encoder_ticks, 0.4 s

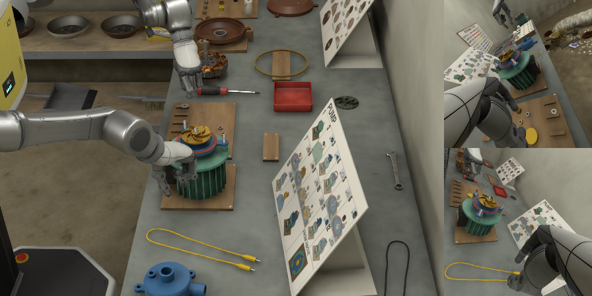R joints 94 91 -105 125 92 -30 6, 576 -326 226, 0 0 -100, 71 70 0, 13, tips 15 30 134, 16 71 135, 7 47 81, -11 43 72. L joints 49 72 -58 127 81 -47 -6, 542 202 137, 1 -1 -100, -37 93 -1, 19, tips 16 -26 122, 17 -75 124, 6 -47 80, -11 -43 71. Torso joints 723. Base. Camera 798 -1569 1246, -7 80 -59, 100 6 -4
3115,3084,854,3466,3090,1709,2121,13,15,30,134,16,71,135,7,47,81,-11,43,72,2610,2867,1386,3488,2972,1509,1977,19,16,-26,122,17,-75,124,6,-47,80,-11,-43,71,723,0,0,2048

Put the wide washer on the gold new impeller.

3115,3084,854,3465,3090,1708,2121,13,15,30,134,16,72,135,7,47,80,-11,43,72,2546,2914,1401,3381,3214,1491,1558,13,16,-28,121,18,-72,123,7,-47,80,-11,-43,71,723,0,0,2048
